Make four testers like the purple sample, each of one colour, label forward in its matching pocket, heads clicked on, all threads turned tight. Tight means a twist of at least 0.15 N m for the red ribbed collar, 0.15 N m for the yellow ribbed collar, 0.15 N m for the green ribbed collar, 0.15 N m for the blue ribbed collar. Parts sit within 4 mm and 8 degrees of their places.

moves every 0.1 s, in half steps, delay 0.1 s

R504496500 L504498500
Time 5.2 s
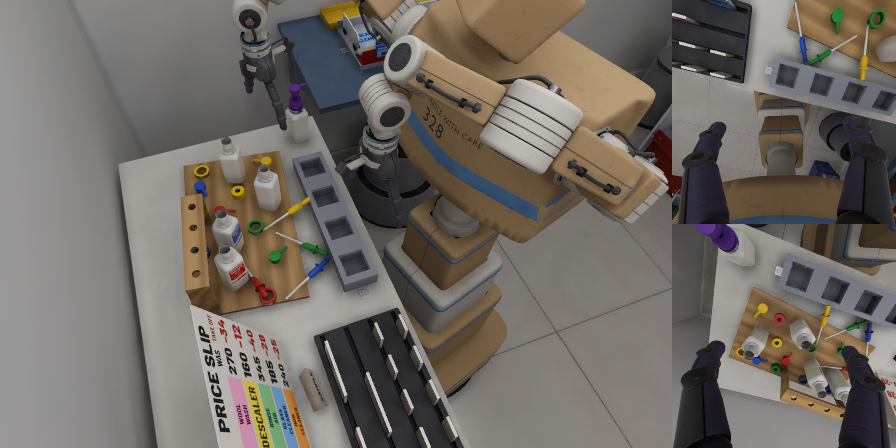C555 R456687457500600500559500419126t500426646i500574647e478603505 L515685391500600500441500581126t500575646i500426647e556604355

R502496501500502500500
R497494503495506502500
R486490507488516503500
R477484512479526504500e509522550
R469482517471536503500e515532567
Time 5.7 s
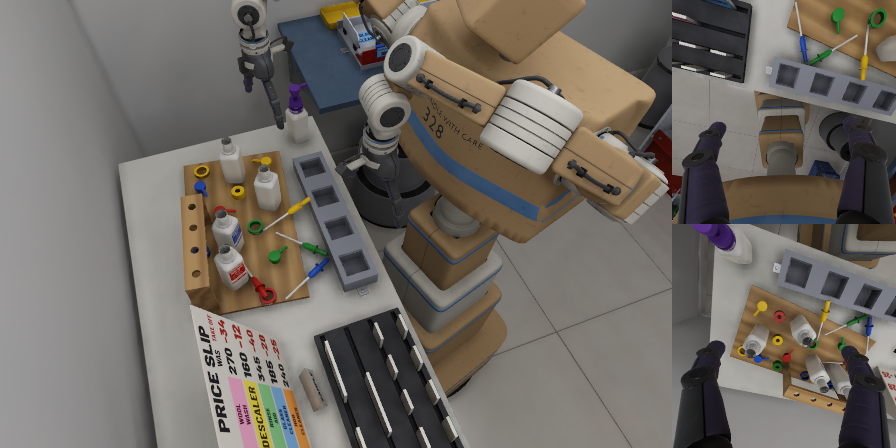C555 R453686457499600494552495415126t500426646i500574647e479606512 L515685391500600500441500581126t500575646i500426647e556604355

R462484516464542502500e515548576
R460488511457546499500e515568581
R461492505450548496500e515588581
R464496493446548490500e509606569
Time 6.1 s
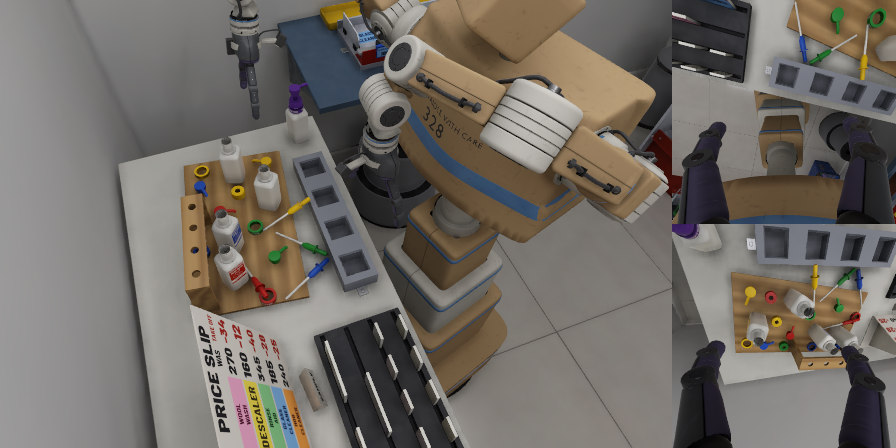C555 R445683460493594466523469408126t500426646i500574647e483620530 L515685391500600500441500581126t500575646i500426647e557604355

R467500475444544484500e501616548
R473504456445536481500e493622527
R480502435446530479500e482630507
R487496418449522476500e473620482
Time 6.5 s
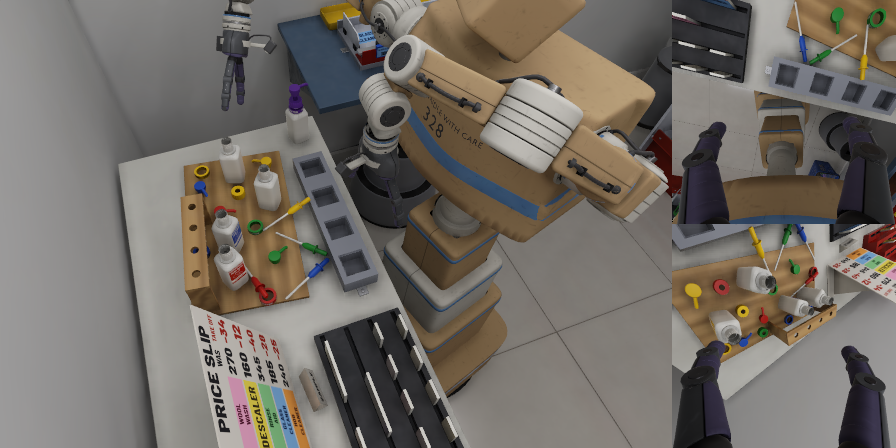C555 R437683452489574434490433427126t500426646i500574647e482647536 L515685391500600500441500581126t500575646i500426647e557604354

R496490409454514476500e473604467
R504482404461506479500e469588452
R509476408467502481500
R513474419474500484500
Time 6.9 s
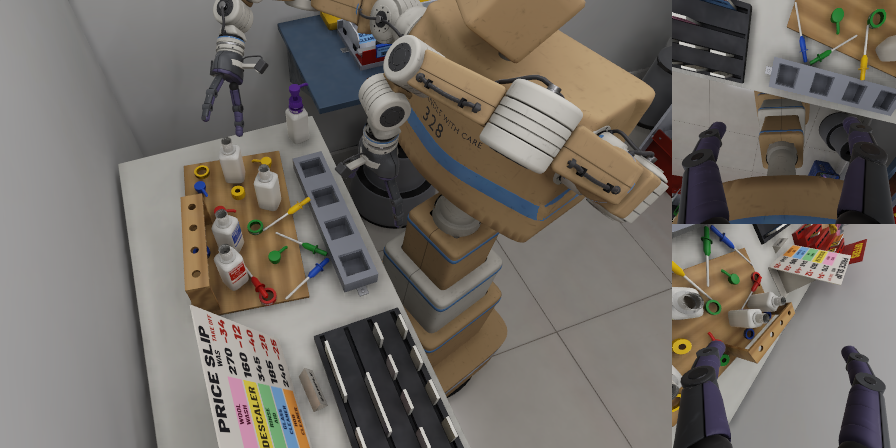C555 R436681432493551414471417453126t500426646i500574647e475666527 L515685391500600500441500581126t500575646i500426647e557604354

R515478439481498489500
R512484462487498494500
R508490482
hold
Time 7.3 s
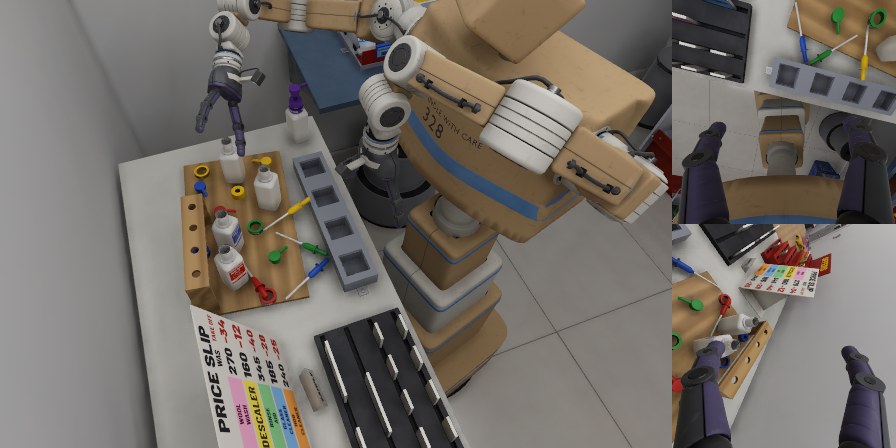C555 R438677420498540408465414463126t500426646i500574647e472671521 L515685391500600500441500581126t500575646i500426647e556603355

R504496500500500500500
hold
Rt500501500i500499500
R505500498502500501500t500512500i500488500 L509498489
R504502495506500502500 L519498476
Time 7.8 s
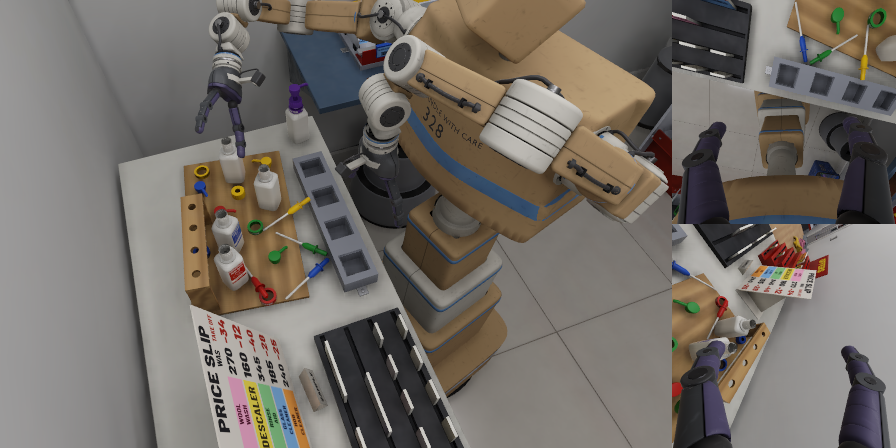C555 R438677420498541409466414462118t500432647i500567647e472671521 L516685389500600500441500581126t500575646i500426647e557603354

R504504491508500506500t500511499i500489499 L536498457
R505504489508500506500t500507499i500490499 L548498438
R506506485511500505500t500506500i500489500 L555498428
R507510483515500506500t500506500i500488500 L557496424e552486435
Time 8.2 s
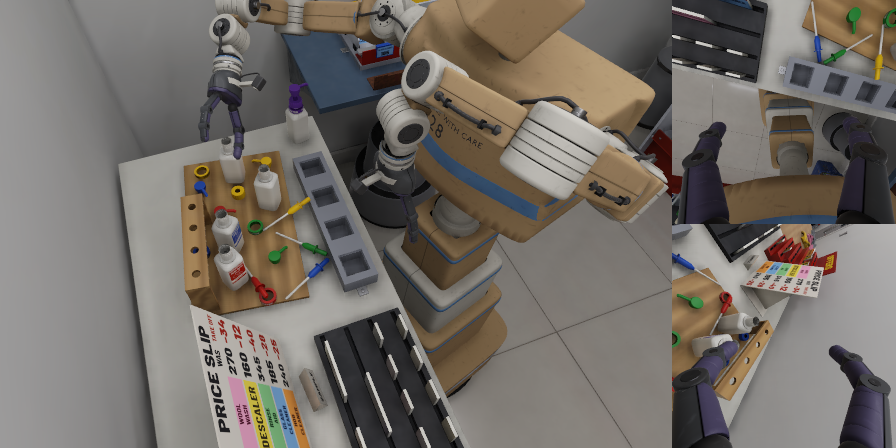C555 R438679418496546411468415457097t500442646i500556646e470670518 L524685378500600500441499581126t500575646i500426647e563603340

R505514478518500510500t500506500i500488500 L558496425e560482441
R507516475521500511500t500507500i500488500e475480463 L560498426e559490443
R508518471525502513500t500507500i500488500e472470460 L558498425
R508520471527500514500t500508500i500488500e472472453 L558498425
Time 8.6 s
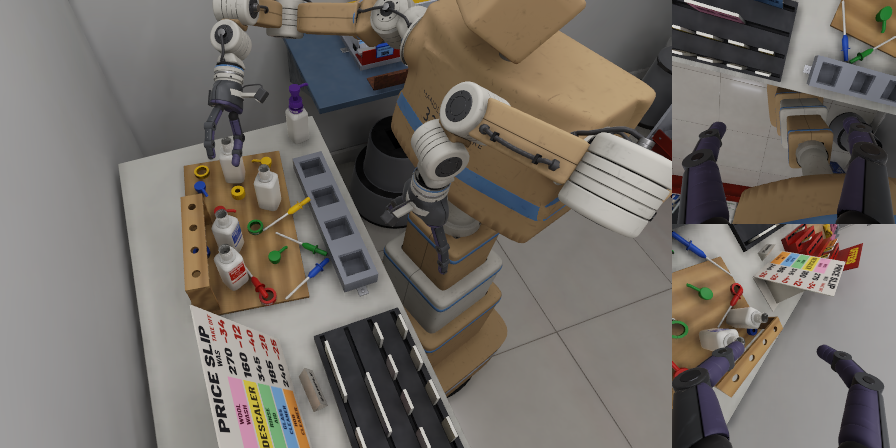C555 R439683412492559420475421445075t500450646i500542647e465666511 L536685362499600501441499581126t500575646i500426647e577600326

R507522468527500514500t500508500i500489500e472472444 L558498425
R506522466529500514500t500508500i500495500e473470436 L556498426
R509524465530500515500t500508500i500496500e474466428 L556498426
R509524465531498513500t500511500e479462423 L558498425e577502472
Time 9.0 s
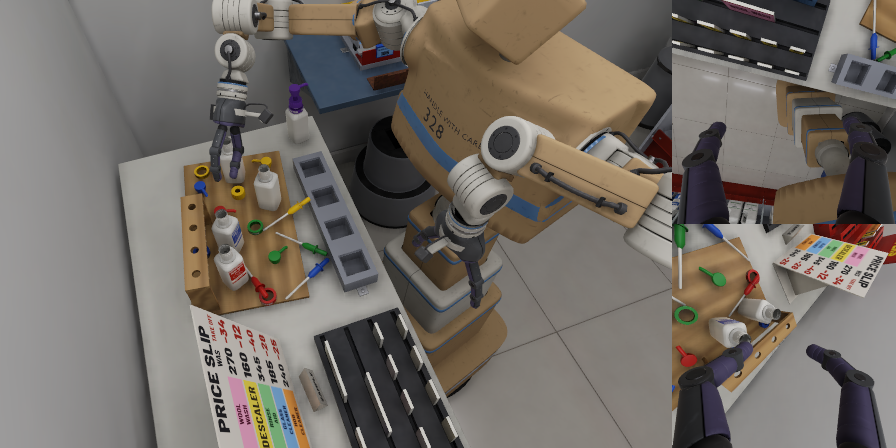C555 R440690405485575436484434427055t500461646i500532647e459660498 L549685344500600501441499581126t500575646i500426647e592603315

R509524465531498513500t500505499i500490498e483456423 L558498427e579502478
R509524465531498513500t500521495i500466488e488448421 L557496429e574510480
R507524464531498513500t500505500i500493499e494444419 L548498438e560506487
R507526464531498513500t500500501i500509502e502444414 L536498452e542502494
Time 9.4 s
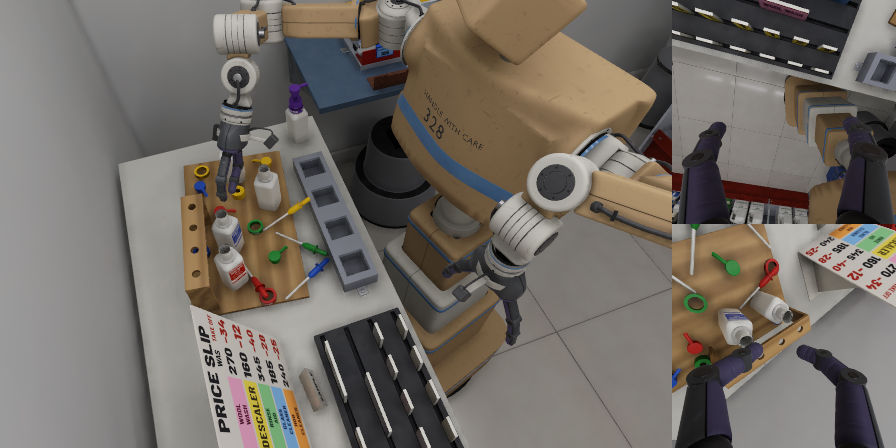C555 R441696398479585451490449415019t500476643i500511641e457649482 L559685330500600501441499581126t500575646i500426647e610604311

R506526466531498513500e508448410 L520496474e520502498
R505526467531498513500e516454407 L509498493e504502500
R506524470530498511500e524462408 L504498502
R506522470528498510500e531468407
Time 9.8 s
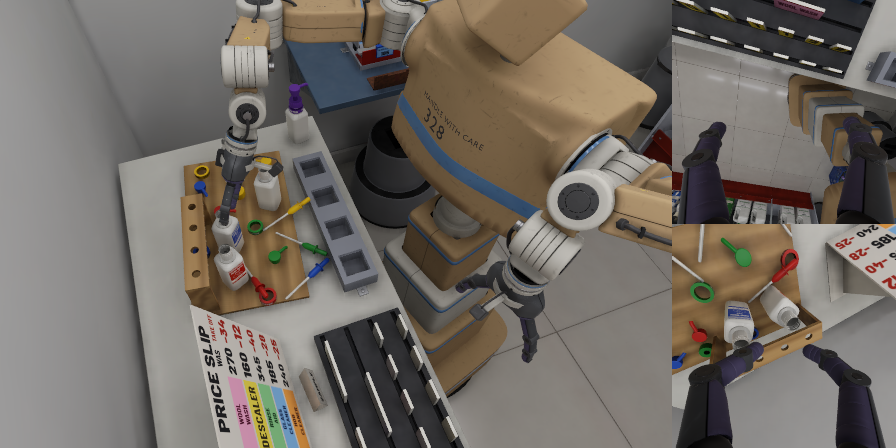C555 R441702391472592472496469405044t500469646i500530646e460639462 L561685327500600500441500581126t500575646i500426647e613604310

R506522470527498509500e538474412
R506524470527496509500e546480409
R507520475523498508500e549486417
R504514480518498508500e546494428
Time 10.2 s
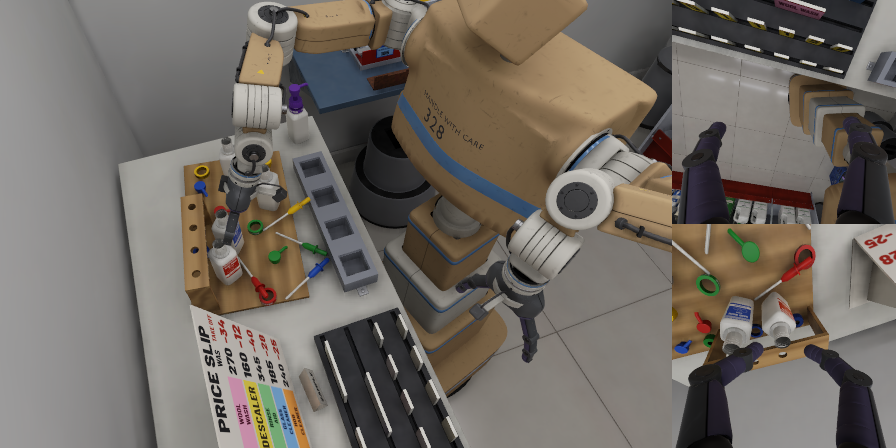C555 R442707384467594489499488401045t500469646i500530646e469634444 L561685327500600500441500581126t500575646i500426647e613604310

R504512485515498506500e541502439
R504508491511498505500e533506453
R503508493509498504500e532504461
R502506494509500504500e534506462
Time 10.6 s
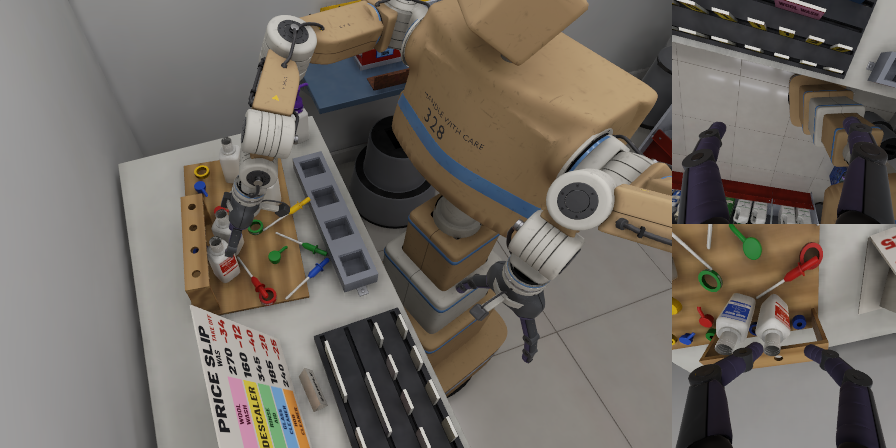C555 R442710381464593497500497400045t500469646i500530646e476634434 L561685327500600500441500581126t500575646i500426647e613604310

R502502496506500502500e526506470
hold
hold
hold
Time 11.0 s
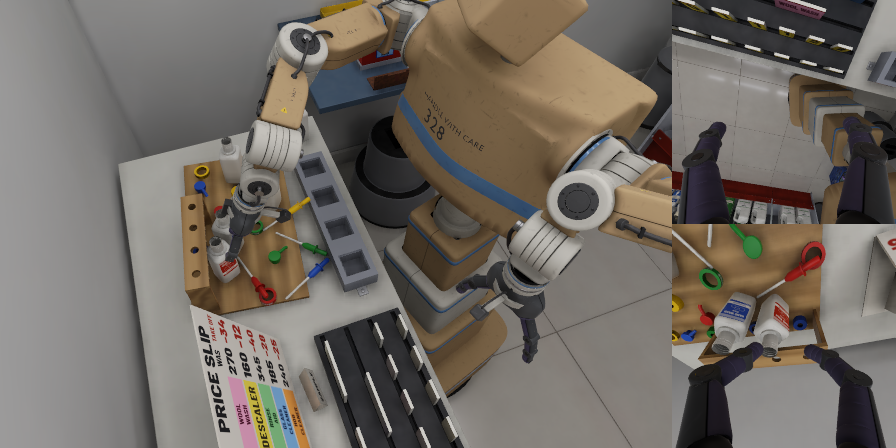C555 R442710380463593500500500400045t500469646i500530646e479634431 L561685327500600500441500581126t500575646i500426647e613604310

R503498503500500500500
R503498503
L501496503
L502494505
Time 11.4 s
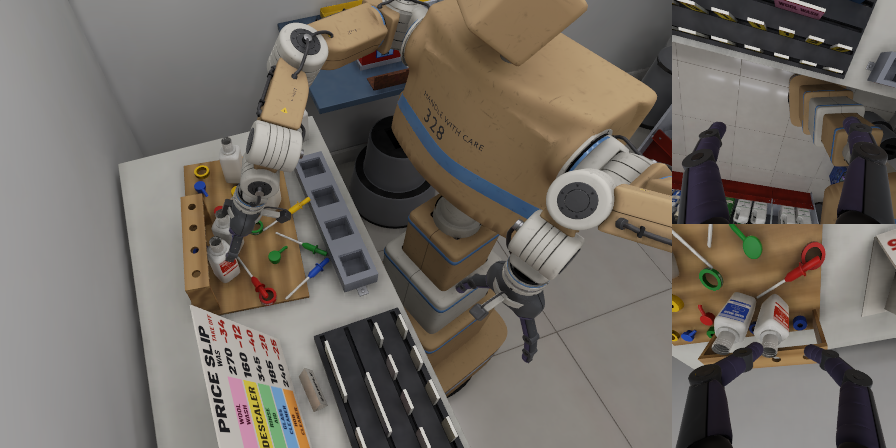C555 R442710380463593500500500400045t500469646i500530646e479634430 L561685326500600500441500581126t500575646i500426647e613604310

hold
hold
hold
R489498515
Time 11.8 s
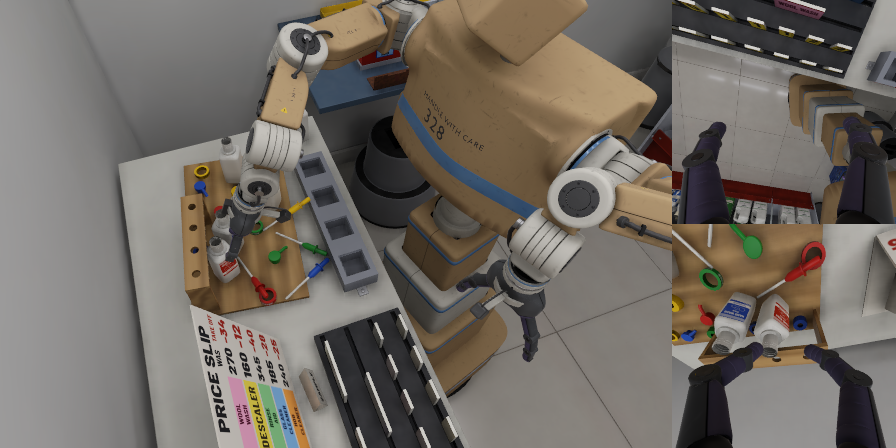C555 R442710381463593500500500400045t500469646i500530646e479634430 L562685327500600500441500581126t500575646i500426647e613604311

R478498525e487492516
R473498532500502500500e488484519
R474496530e490486518
R485496520e495492511
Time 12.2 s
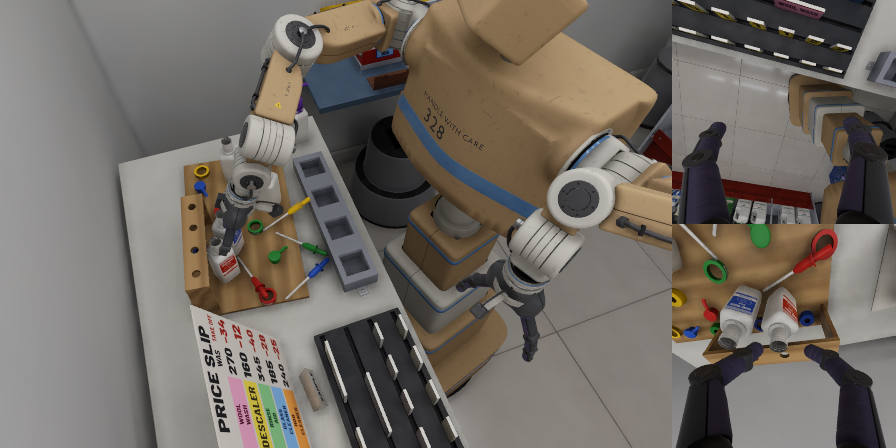C555 R437710385463593501499500400045t500469646i500530646e476632435 L561685327500600500441500581126t500575646i500426647e613604311

hold
hold
hold
hold
hold
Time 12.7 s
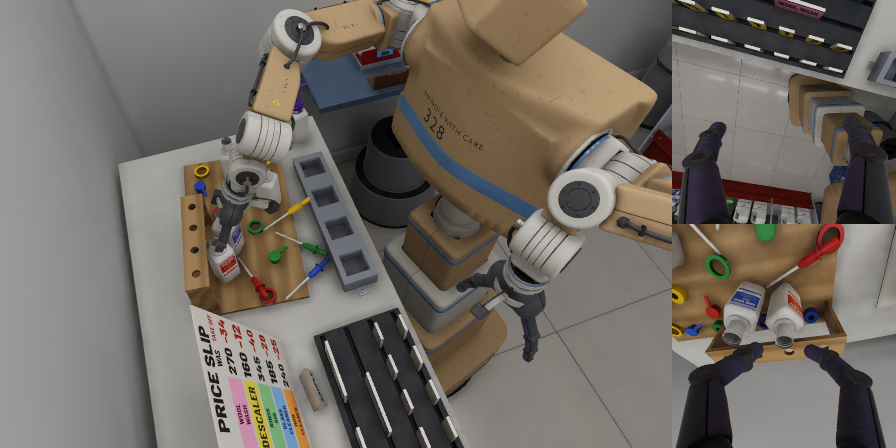C555 R436710386463593501499500400045t500469646i500530646e476631435 L561685327500600500441500581126t500575646i500426647e613604311

R501498507
R503496508
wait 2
R500498504
hold
R498502504
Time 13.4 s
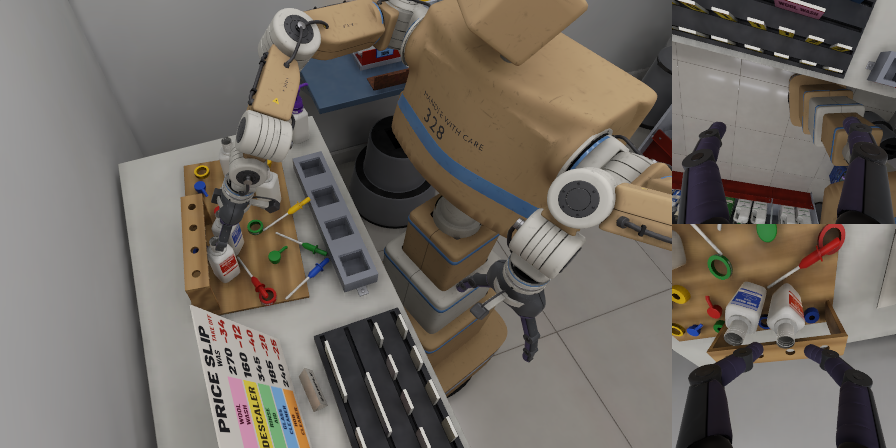C555 R436710386463593501499501400045t500469646i500530646e476631436 L562685327500600500441500581126t500575646i500426647e613604311

R497510503
R490524502497498501500t500504500i500496500
R484540502
R481546503t500504500i500496500
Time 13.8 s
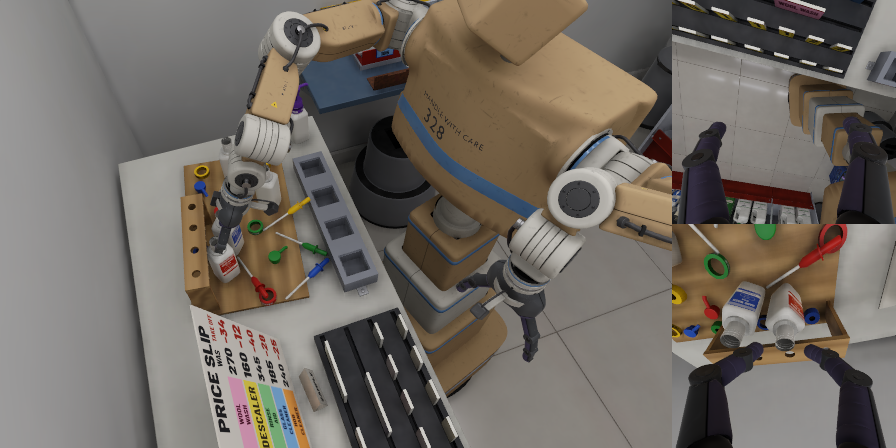C555 R434716386462593500500500400040t500471646i500528646e475635435 L562685327500600500441500581126t500575646i500426647e613604311

R484536502t500504500i500496500
R492520503t500504500i500496500
R498508506t500504500i500496500
Rt500504500i500496500
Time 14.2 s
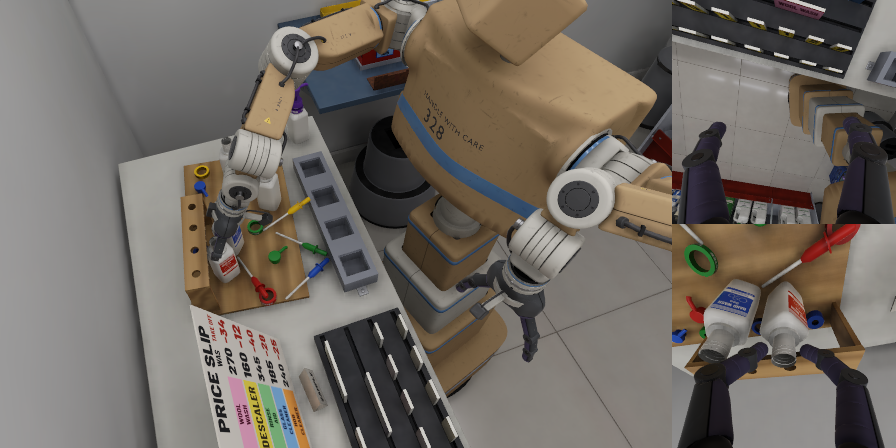C555 R432721386462593500500500400032t500476646i500524646e475639434 L561685327500600500441500581126t500575646i500426647e613604311

Rt500504500i500496500
Rt500504500i500496500
Rt500504500i500496500
Rt500502500i500501500
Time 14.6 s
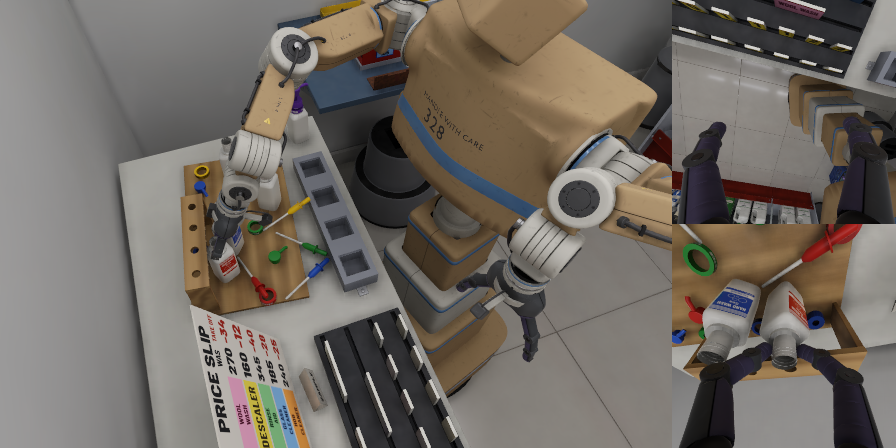C555 R431722386462593500500500400023t500480646i500520647e475639434 L561685327500600500441500581126t500575646i500426647e613604311

Rt500504499i500493498
Rt500509496i500485494
R506494501t500514494i500477491
R516486494
R530474485t500514495
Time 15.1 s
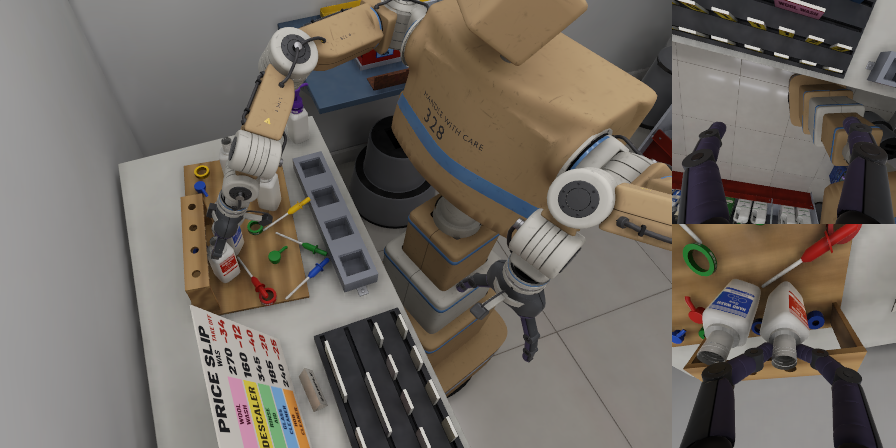C555 R432721385462593500500500400020t500482645i500518646e475638434 L561685327500600500441500581126t500575646i500426647e613604311

R552458475
R574448471501494498500e534458477
R589452480502480496500e524442495
R602460496502464494500e507438518
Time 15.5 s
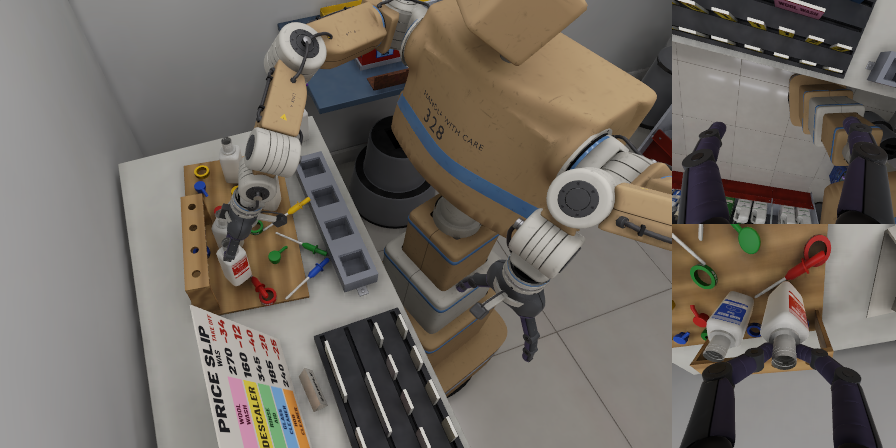C555 R444712379463593498504500400019t500482645i500518646e480629431 L562685327500600500441500581126t500575646i500426647e613604310

R611472515501450492500e490444537
R614482527501442492500e484456543
R619488532501436492500e485468539
R623494529500434496500e490478528
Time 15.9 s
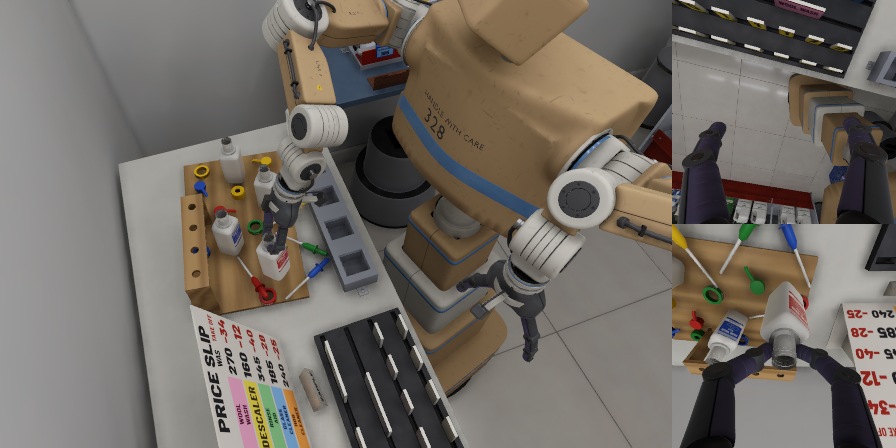C555 R468707382469594486541500409019t500482645i500518646e478619440 L561685327500600500441500581126t500575646i500426647e613604311

R619500527498436499500e496486515
R619504527496436500500e502490505
R614508527496438500500
R596508524497450503500
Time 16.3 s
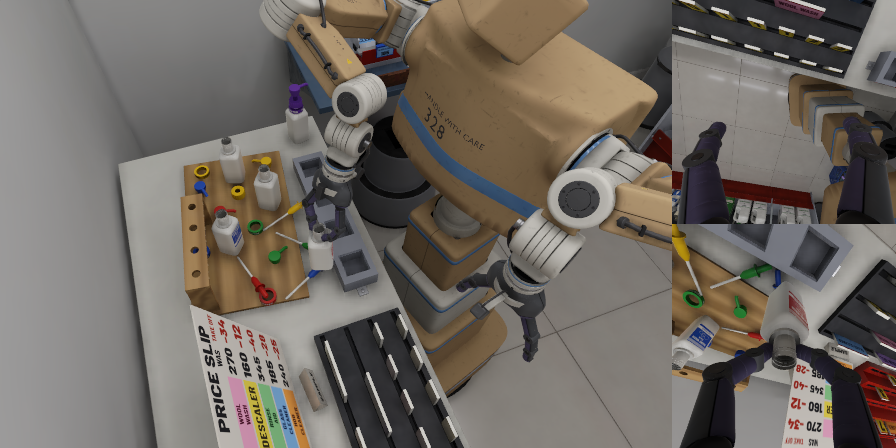C555 R494708387479594472578499437019t500482645i500518646e479616441 L562685327500600500441500581126t500575646i500426647e613604310

R567506516497464503500
R541504511497478501500
R518500508
R505498504501498498500
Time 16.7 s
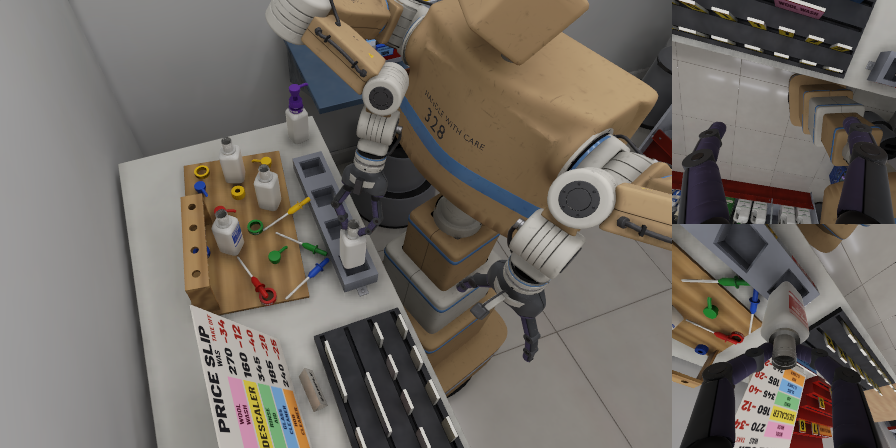C555 R507709389484592465590500457019t500482645i500518646e481616438 L562685327500600500441500581126t500575646i500426647e613604311

hold
hold
hold
R501512503
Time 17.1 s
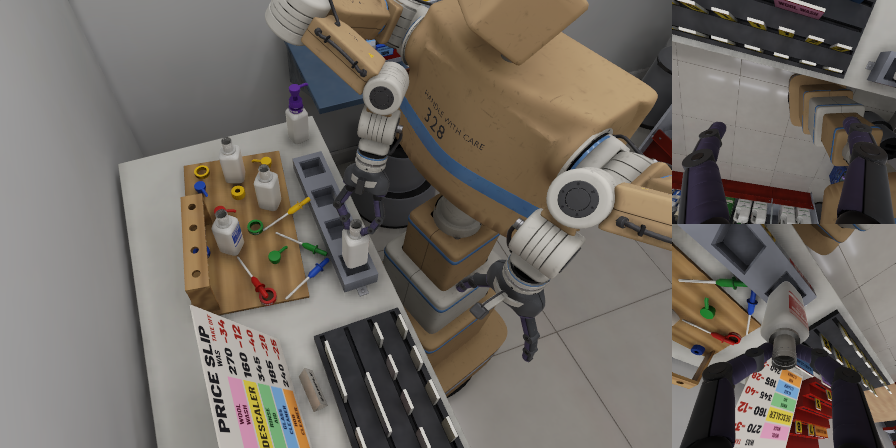C555 R507709389485593466590499457019t500482645i500518646e481616439 L561685327500600500441500581126t500575646i500426647e613604310

R501526503
R501540503
R501546503
R501542503497502501500
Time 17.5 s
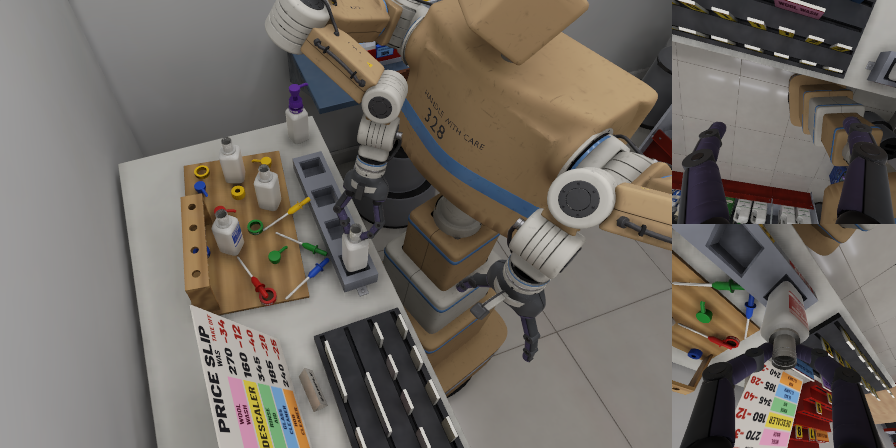C555 R507716389485593466590499457019t500482645i500518646e480622435 L561685327500600500441500581126t500575646i500426647e613604310

R501532503t500511496i500485495
R501518503t500504499i500495499
R501508503t500499500i500501500
R501502503t500497500i500503500
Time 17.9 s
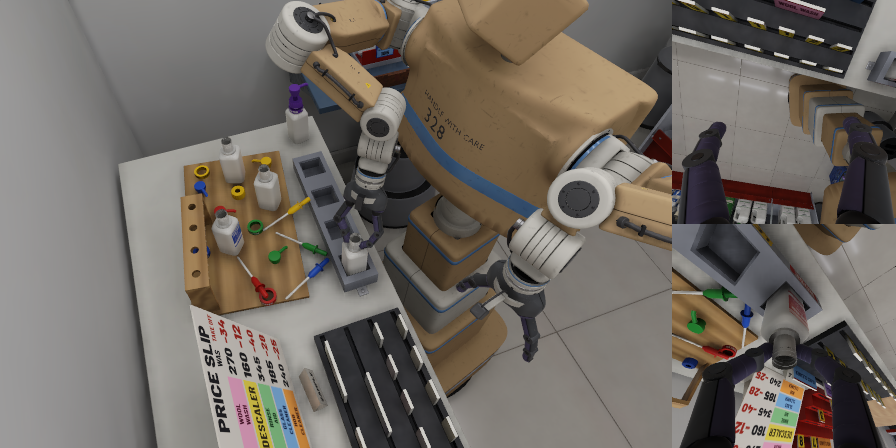C555 R507723389484592465590499456021t500481646i500519646e480627433 L562685327500600500441500581126t500575646i500426647e613604311

Rt500495500i500504500
Rt500491500i500508500
hold
Ri500505500
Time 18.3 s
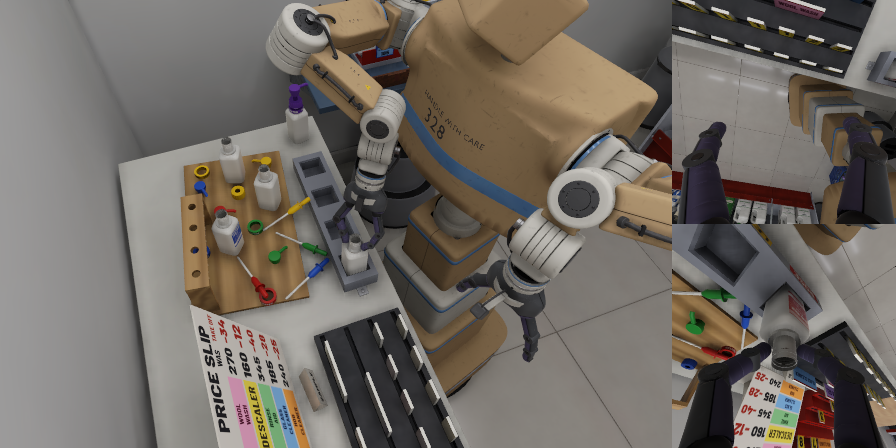C555 R507723389484592465590499456034t500474646i500525646e480627433 L561685327500600500441500581126t500575646i500426647e613604311

R500494504
R502480510e503480508
R504464517501502498500
R493444525501510494500
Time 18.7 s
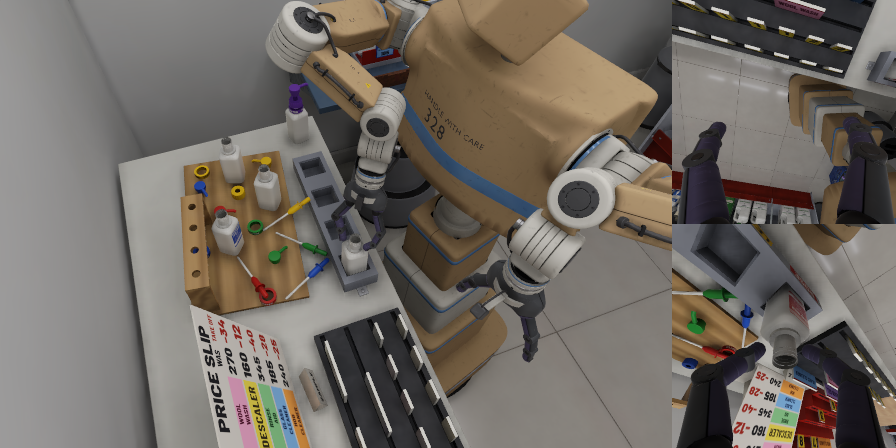C555 R507721390484592465590499456040t500471646i500528646e480623434 L561685327500600500441500581126t500575646i500426647e613604311

R471434531499524487500t500498500i500502500
R431446529498548475500
R393466526500570465500
R375480522502582460500i500501500
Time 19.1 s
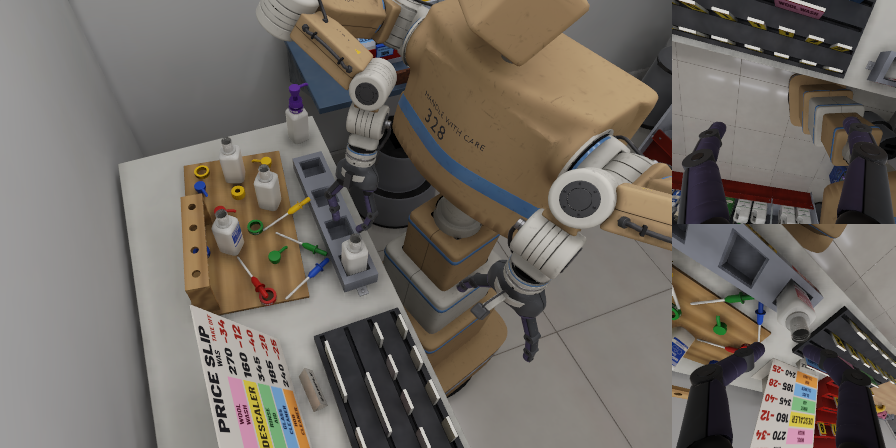C555 R497709395488594468575487435043t500470646i500529646e469619453 L562685327500600500441500581126t500575646i500426647e613604311

R369484522502586460500e455524594
R371486523505586463500e473518567
R379488522508580466500
R403492517507566475500
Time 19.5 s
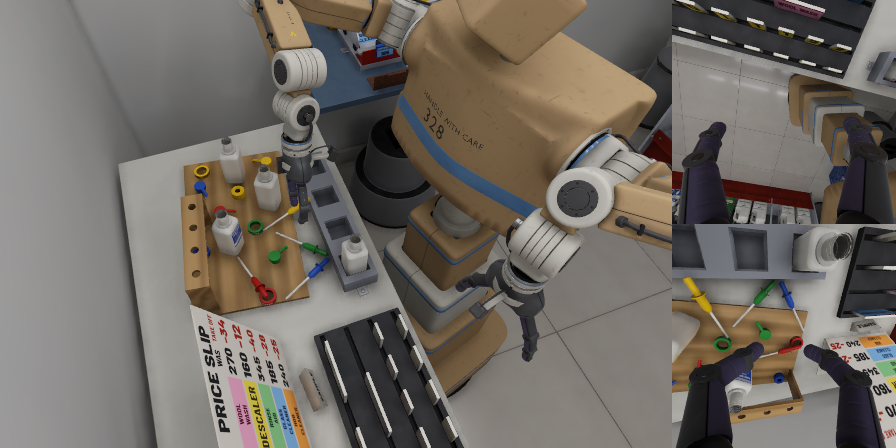C555 R466706400501597476508476403044t500469646i500530646e462623469 L561685327500600500441500581126t500575646i500426647e613604310

R425496513506552481500
R427498512507550483500
R416502514511558481500
R401510518514568478500e507516442
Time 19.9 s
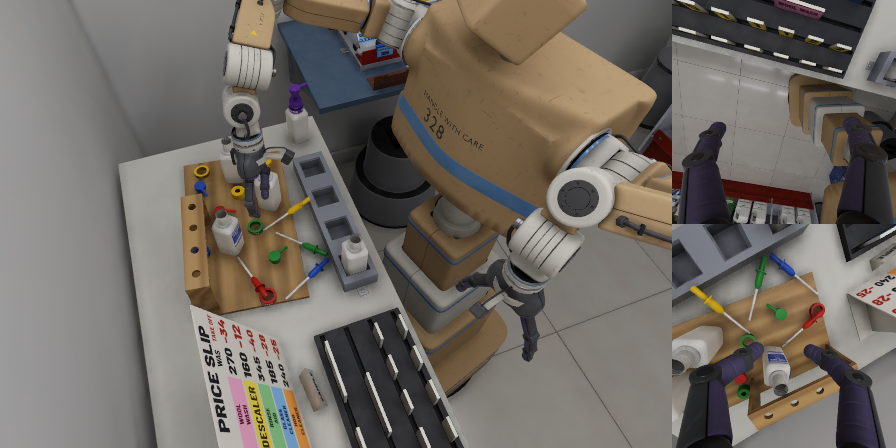C555 R451706403506598480471482406044t500469646i500530646e462627468 L561685327500600500441500581126t500575646i500426647e613604311

R396514519515572476500e518516417
R418512513512558483500e521524415
R445506507508538492500e520530428
R472504505503520497500
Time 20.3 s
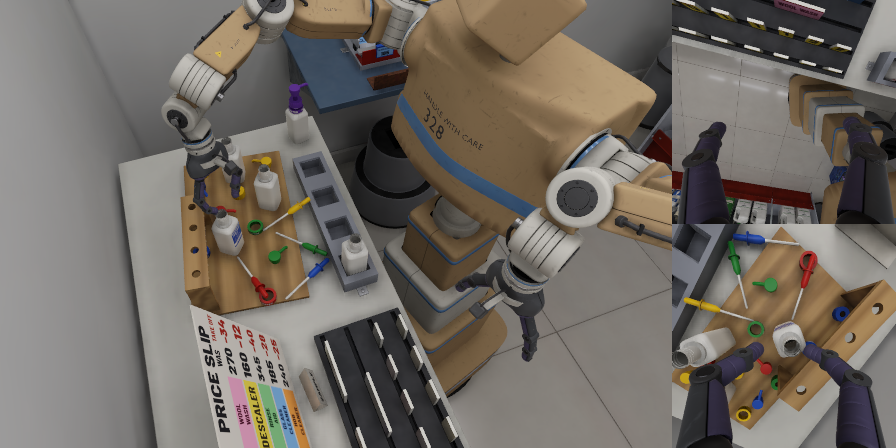C555 R431710406515598485429500430044t500469646i500530646e465631452 L561685327500600500441500581126t500575646i500426647e613604311

hold
hold
hold
hold
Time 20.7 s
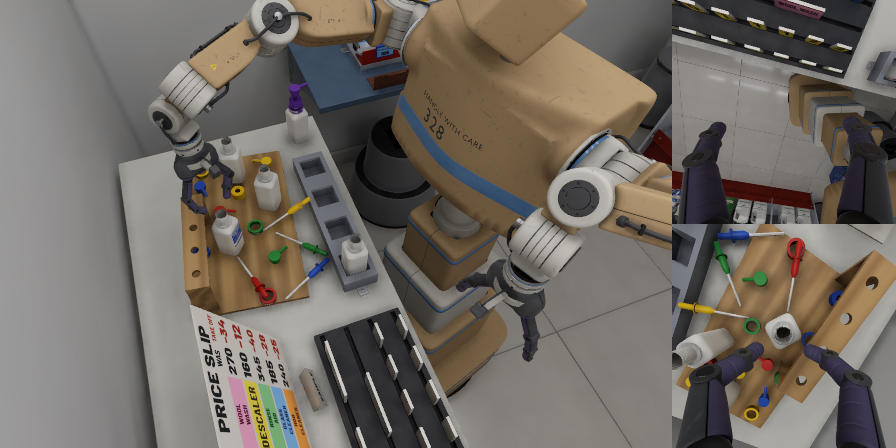C555 R429710406514598485427500432044t500469646i500530646e466632450 L561685327500600500441500581126t500575646i500426647e613604311

hold
R506498502
hold
hold
R506508501
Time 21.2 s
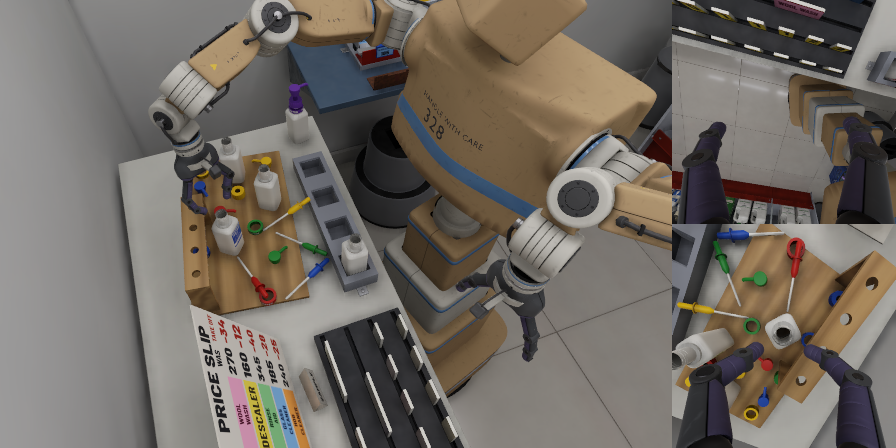C555 R430710406514598485427500432044t500469646i500530646e466632451 L561685327500600500441500581126t500575646i500426647e613604311

R509520499500502500500t500504500i500496500
R512538498
R512548497t500504500i500496500
R510542498t500504500i500496500
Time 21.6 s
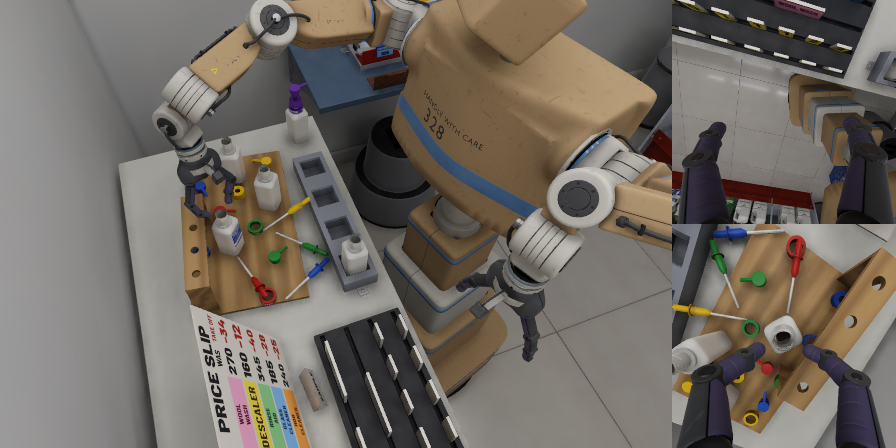C555 R431718405514598485427500432037t500473646i500527646e464637451 L561685327500600500441500581126t500575646i500426647e613604311

R507526499t500504500i500496500
R506510502t500504500i500496500
R506502502t500504500i500496500
Rt500504500i500496500
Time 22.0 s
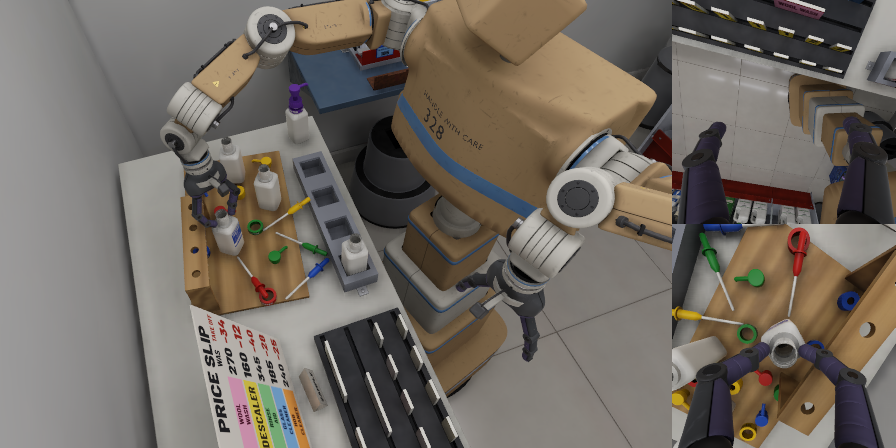C555 R432721404514598485426500432028t500478646i500522646e464639451 L561685327500600500441500581126t500575646i500426647e613604311

Rt500504500i500496500
Rt500504500i500496500
Rt500502499i500497499
Rt500507497i500488496
Rt500512495i500480492
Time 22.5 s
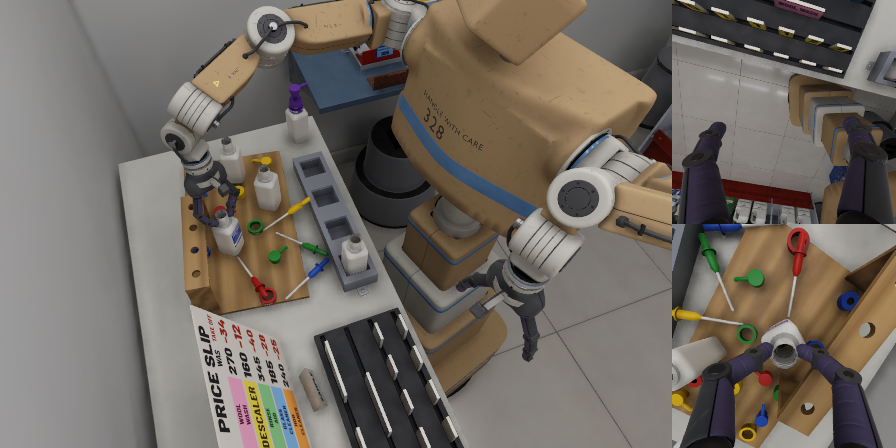C555 R432721404514598485426500432023t500481646i500520646e464639451 L561685327500600500441500581126t500575646i500426647e613604311

R503496503t500514494i500479491
R503482503t500514495i500479492
R506462507
R517434521502496501500
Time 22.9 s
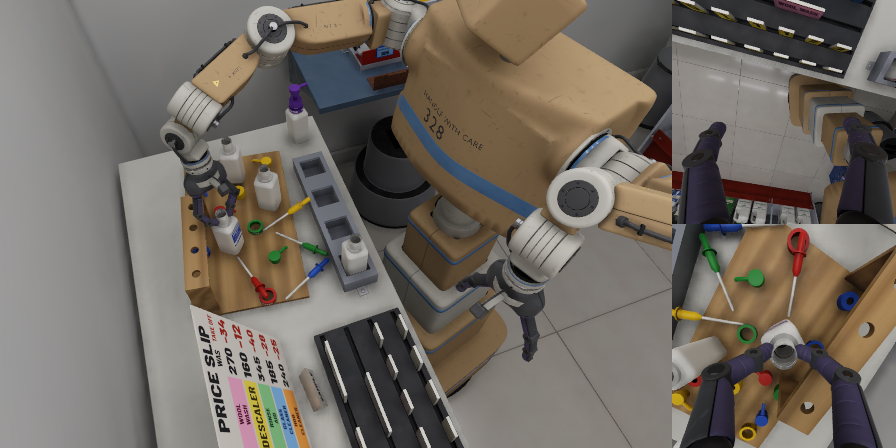C555 R432719404514598485426500432019t500482645i500518646e464637452 L561685327500600500441500581126t500575646i500426647e613604311

R529410534502490501500
R542402549500484500500
R552400562500482500500e505422574
R556404568503480499500e517420571
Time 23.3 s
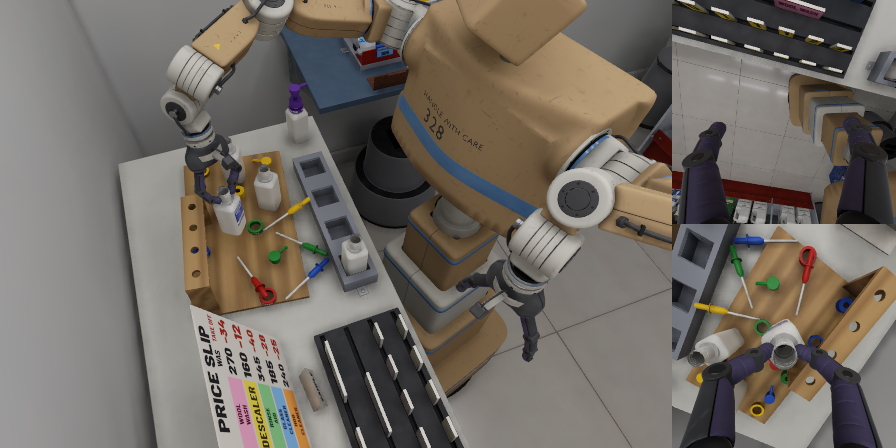C555 R439698413514598486434499425019t500482645i500518646e464622466 L561685327500600500441500581126t500575646i500426647e613604311

R557402570503478499500e531418565
R559410571501478498500e535428561
R564420578501476498500e540434569
R570456585503472497500e530462578
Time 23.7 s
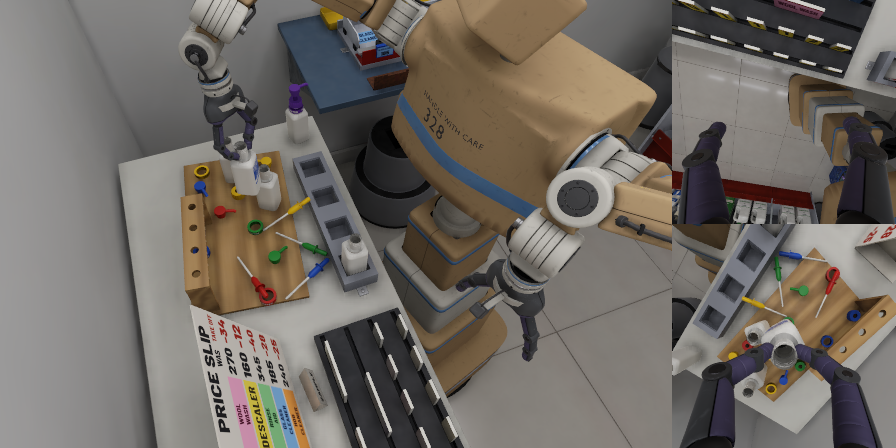C555 R450681426515598489445499417019t500482645i500518646e471606483 L561685327500600500441500581126t500575646i500426647e613604310

R577494590503470497500e517492588
R572536585502472496500e502522586
R564568580502476496500
R560586574502478496500
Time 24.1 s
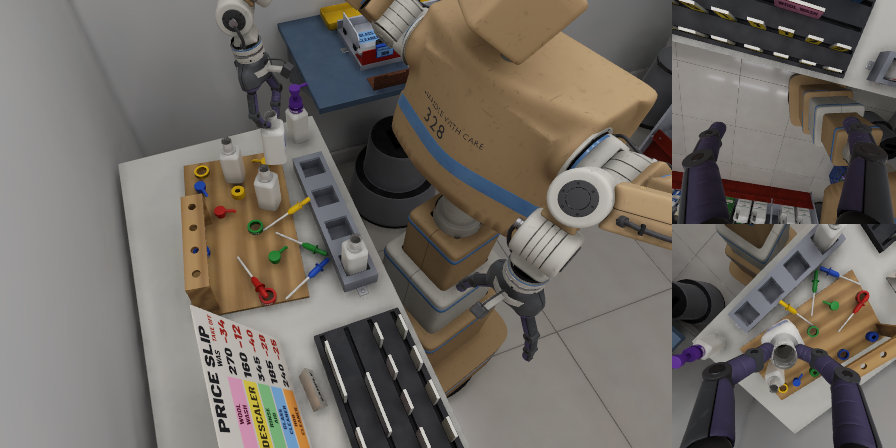C555 R464683444517598493463499407019t500482645i500518646e472609502 L561685327500600500441500581126t500575646i500426647e613604310

R558588568501478498500
R554582562501480498500
R552578557501482498500
R540558543501486498500
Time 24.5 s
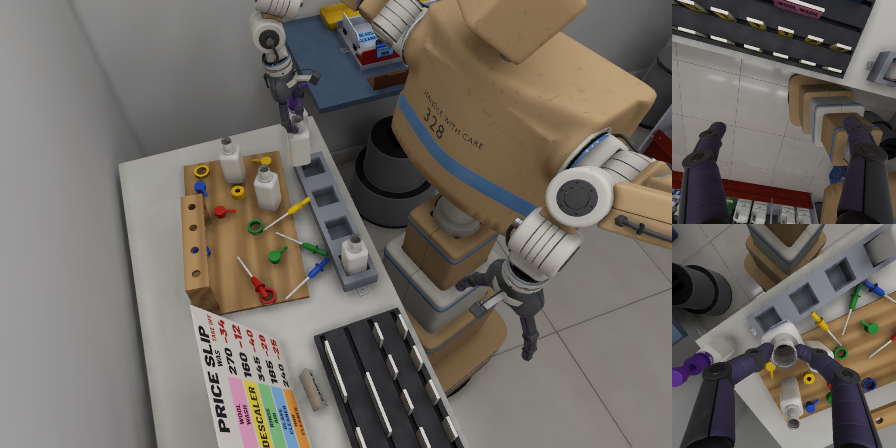C555 R477704459519598496479500402019t500482645i500518646e470622514 L561685327500600500441500581126t500575646i500426647e613604310

R525534528500490500500
R512514512
hold
hold
